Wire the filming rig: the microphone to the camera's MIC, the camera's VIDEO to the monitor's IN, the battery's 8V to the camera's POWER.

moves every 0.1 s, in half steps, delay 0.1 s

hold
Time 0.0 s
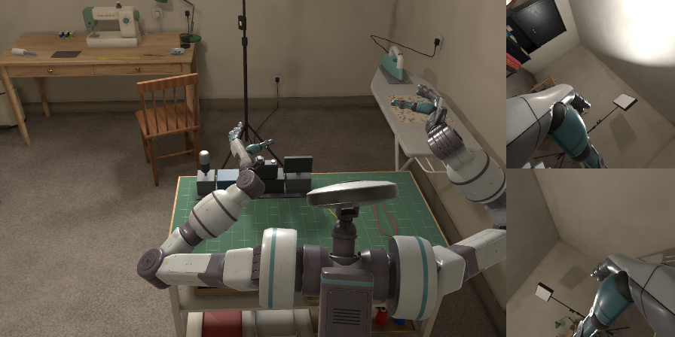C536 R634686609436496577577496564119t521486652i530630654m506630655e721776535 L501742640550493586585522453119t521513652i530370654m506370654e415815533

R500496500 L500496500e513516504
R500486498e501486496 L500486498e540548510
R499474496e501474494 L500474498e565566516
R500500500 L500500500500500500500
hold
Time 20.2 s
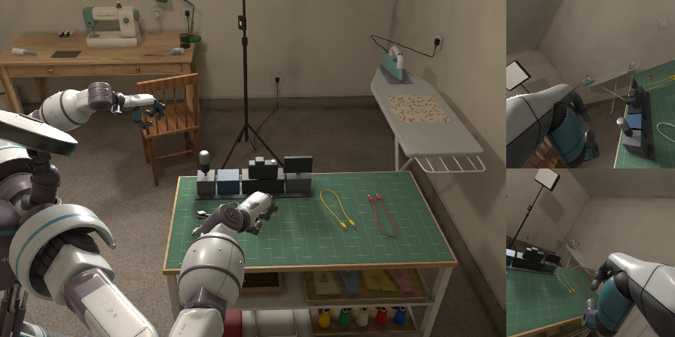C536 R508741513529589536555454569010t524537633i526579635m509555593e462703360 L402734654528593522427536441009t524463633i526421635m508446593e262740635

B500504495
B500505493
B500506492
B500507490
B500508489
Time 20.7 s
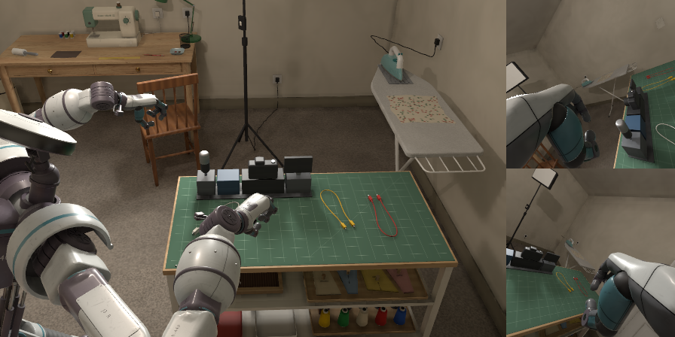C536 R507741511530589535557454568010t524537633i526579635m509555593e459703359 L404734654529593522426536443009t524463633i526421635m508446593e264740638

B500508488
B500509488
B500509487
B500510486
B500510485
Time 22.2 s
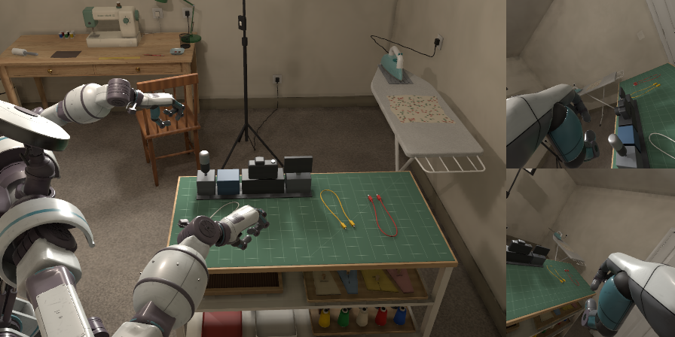C536 R500741497535589531567454559010t524537633i526579635m509555593e429703354 L420734654531593517418536455009t524463633i526421635m508446593e279740660

B500510485
B500509487
B500509488
B500508489
B500508489
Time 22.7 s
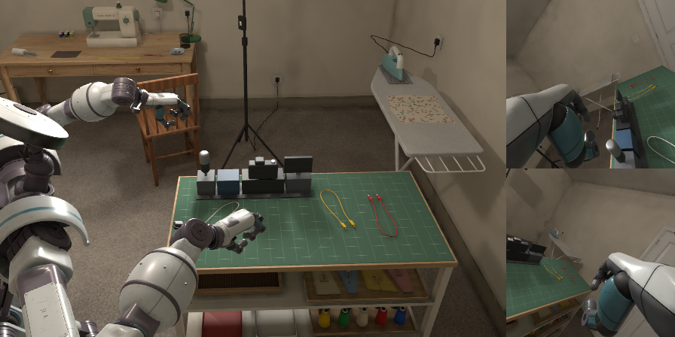C536 R498741492536589529570454555010t524537633i526579635m509555593e420703354 L426734653532593515416536459009t524463633i526421635m508446593e285740666

B500507490
B500506492
B501504494
B501503495
B500503496
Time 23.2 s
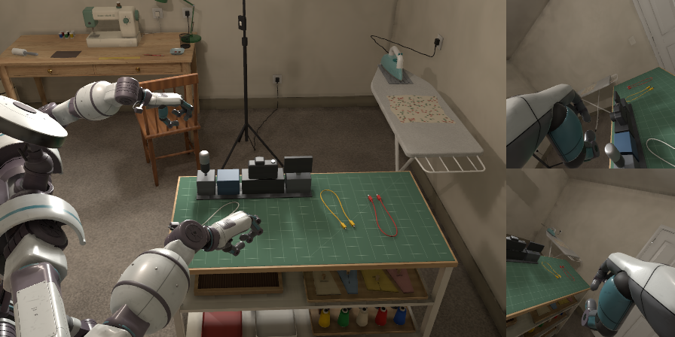C536 R496741490537589528571454553010t524537633i526579635m509555593e414703354 L429734653533593514415536462009t524463633i526421635m508446593e289740670

B500502497
hold
hold
hold
hold
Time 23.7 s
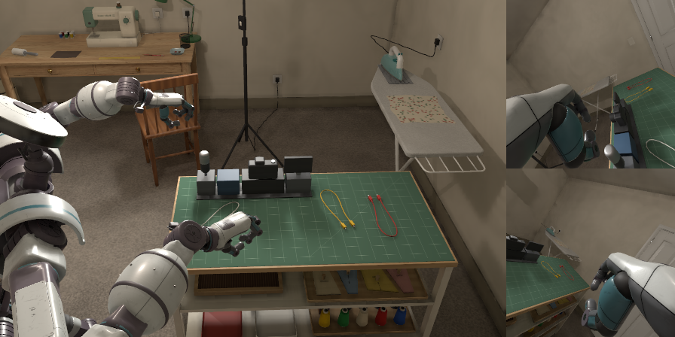C536 R496741489537589527572454552010t524537633i526579635m509555593e412703354 L430734653533593514415536462009t524463633i526421635m508446593e290740671

hold
hold
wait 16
B499502500
B498504499
B497506499
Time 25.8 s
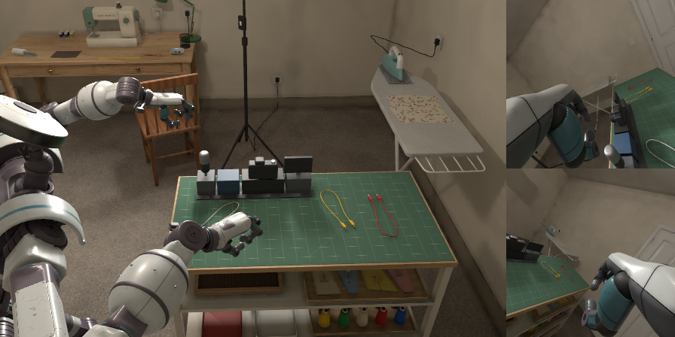C536 R496742489537589527572454552010t524537633i526579635m509555593e412703354 L430734653533593514415536462009t524463633i526421635m508446593e290740671

B496508498
B495509498
B495509498
B496508499
B496507499
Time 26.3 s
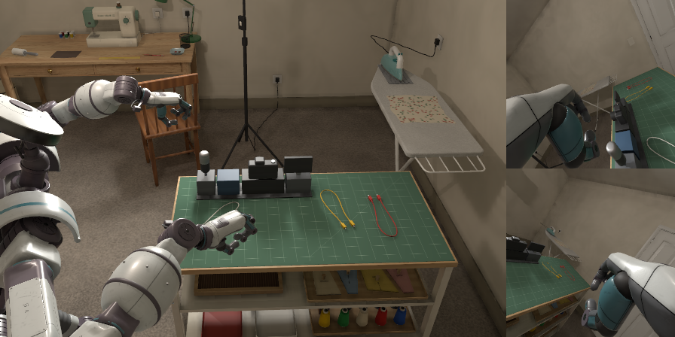C536 R491741491537589527572454552010t524537633i526579635m509555593e407703356 L427734655533593514414536463009t524463633i526421635m508446593e287740674

B497506499
B498504499
hold
hold
hold
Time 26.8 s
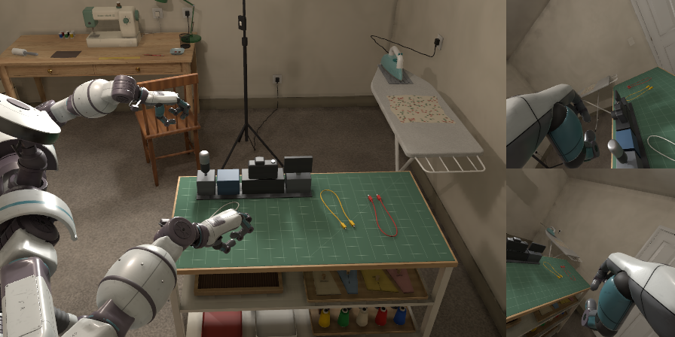C536 R489741492538589527572454552010t524537633i526579635m509555593e405703357 L425734657533593514414536463009t524463633i526421635m508446593e286740676

hold
hold
hold
hold
hold
